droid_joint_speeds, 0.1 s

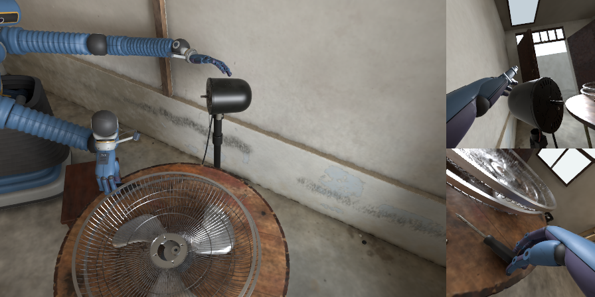R joints 86 8 41 106 -70 -109 22, 638 -740 694, 6 -2 -100, -33 -94 0, 22, tips 15 23 145, 24 60 142, 6 61 142, -10 47 136. L joints 117 -11 -61 35 113 -26 -13, 1061 -399 835, 5 -83 -55, -70 36 -61, 5, tips 62 -120 84, 26 -137 132, -5 -143 138, -21 -132 135. Torso joints 11. Camera 765 -1476 1616, 23 65 -73, 96 -29 5

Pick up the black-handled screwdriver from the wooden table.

[0.15, -0.07, -0.08, 0.15, 0.04, -0.02, 0.07, 0.94, 0.000, 0.000, 0.000, 0.000, 0.000, 0.000, 0.000, 0.000, 0.000, 0.000, 0.000, 0.000, 0.00, 0.00, 0.00, 0.00, 0.00, 0.00, -0.01, 0.96, 0.000, 0.000, 0.000, 0.000, 0.000, 0.000, 0.000, 0.000, 0.000, 0.000, 0.000, 0.000, 0.000]
